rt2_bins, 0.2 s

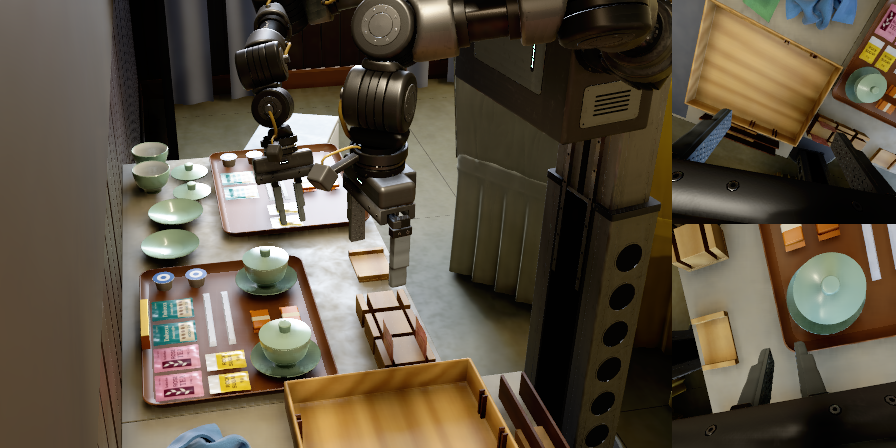R 480 -149 110, -3 35 -94, 97 -20 -10, 24. L 564 386 345, 0 0 -100, 0 -100 0, 110. Base. Camera 1005 1289 949, -34 -80 -49, -92 39 0

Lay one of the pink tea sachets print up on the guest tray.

0 124 172 134 127 125 128 199 128 128 128 128 128 128 0 128 128 128
